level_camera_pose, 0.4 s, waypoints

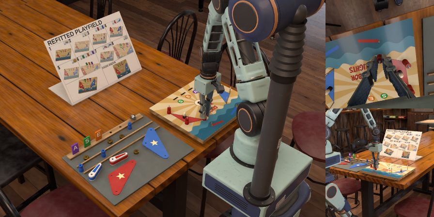R 174 1089 1380, 0 100 0, -69 -1 -72, 14. Base. Camera 1154, 0 61 79, 100 0 0
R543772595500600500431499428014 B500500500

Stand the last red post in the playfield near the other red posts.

R544772595500600501431501428031
